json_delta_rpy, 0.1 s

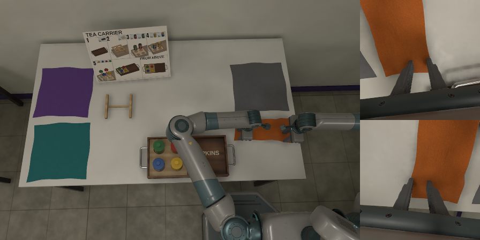R 510 -126 16, 0 0 -100, 100 -5 0, 33. L 525 110 15, 0 0 -100, -100 5 0, 33. Base. Camera 141 436 1417, 32 0 -95, -1 -100 0

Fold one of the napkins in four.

{}
